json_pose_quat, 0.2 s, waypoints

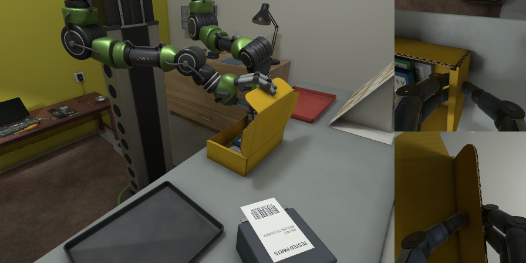R 547 -15 199, 93 37 -4, 4 1 100, 1, tips 0 -1 141, 12 20 146, -12 15 146. L 469 97 45, 15 -27 -95, 0 96 -27, 5, tips 0 9 144, 12 -12 146, -12 -13 146. Base. Camera 794 -556 435, -59 62 -52, 74 68 -3
{"right": {"position": [0.547, -0.015, 0.199], "rotation": [0.388, 0.405, 0.595, 0.576], "gripper": 0.001, "thumb": [0.000, -0.001, 0.141], "index": [0.012, 0.020, 0.146], "middle": [-0.012, 0.015, 0.146]}, "left": {"position": [0.469, 0.097, 0.045], "rotation": [0.072, -0.008, 0.988, -0.138], "gripper": 0.005, "thumb": [0.000, 0.009, 0.144], "index": [0.012, -0.012, 0.146], "middle": [-0.012, -0.013, 0.146]}, "base": [0.000, 0.000, 0.000]}

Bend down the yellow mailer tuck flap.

{"right": {"position": [0.531, -0.015, 0.208], "rotation": [0.334, 0.454, 0.627, 0.538], "gripper": 0.010, "thumb": [0.000, -0.010, 0.142], "index": [0.012, 0.024, 0.146], "middle": [-0.012, 0.020, 0.146]}, "left": {"position": [0.469, 0.097, 0.046], "gripper": 0.007, "thumb": [0.000, 0.011, 0.144], "index": [0.012, -0.014, 0.146], "middle": [-0.012, -0.016, 0.146]}}
